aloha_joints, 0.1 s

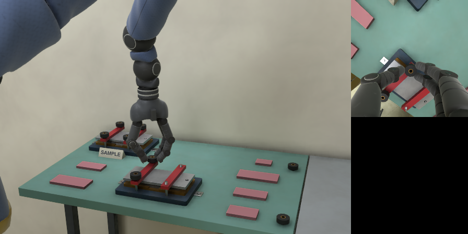R joints 120 3 -134 111 -42 15 -146, 658 63 876, 0 0 -100, 93 -37 0, 24, tips 0 -23 176, 15 24 178, -15 23 178. Torso joints 666. Base. Camera -56 -875 1376, 62 72 -31, 75 -66 -2
[2.097, 0.059, -2.343, 1.936, -0.730, 0.255, -2.551, 0.16, 0.000, -0.023, 0.176, 0.015, 0.024, 0.178, -0.015, 0.023, 0.178, 0.666, 0.000, 0.000, 0.000]

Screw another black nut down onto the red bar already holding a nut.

[2.051, 0.097, -2.277, 1.927, -0.817, 0.238, -2.144, 0.05, 0.000, -0.018, 0.175, 0.015, 0.016, 0.176, -0.015, 0.017, 0.176, 0.665, 0.000, 0.000, 0.000]
